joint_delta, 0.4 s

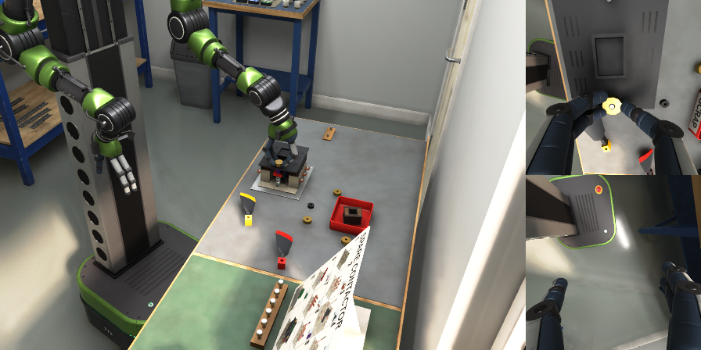R joints -7 -31 106 6 -112 11, 175 -201 888, 4 -1 -100, 100 -5 4, 126, tips 0 -75 146, 12 74 147, -12 74 147. L joints -5 -4 80 -15 -41 -156, 471 201 859, -5 -1 -100, 98 18 -5, 16, tips 0 17 144, 12 -16 146, -12 -15 145. Torso joints 840. Base. Camera 1189 -873 1732, -48 66 -58, 80 60 2

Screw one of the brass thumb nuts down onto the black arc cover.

Ri500500500m500500500 L498500500497503503485t500488496i500509497m500509497 B500500500
